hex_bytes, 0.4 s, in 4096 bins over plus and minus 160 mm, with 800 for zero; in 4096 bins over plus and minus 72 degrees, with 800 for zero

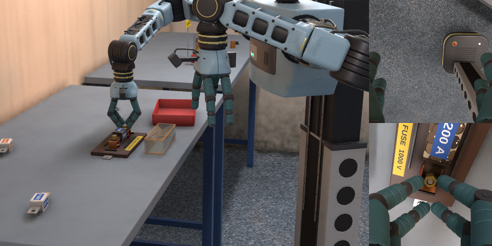R -182 563 1801, 0 100 0, -100 0 -6, 13, tips 19 -15 130, 19 15 131, -19 8 129, -19 -8 129. L 57 360 1233, 0 100 0, -24 0 97, 112, tips 19 66 131, 19 -66 131, -19 -66 131, -19 66 131. Base. Camera 1466, 0 30 95, 100 0 0

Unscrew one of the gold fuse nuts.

85A7448057FA800DB5E6780080F802800800800800800800800800800800800800800800800000800800800800800800800800800800800800800800800
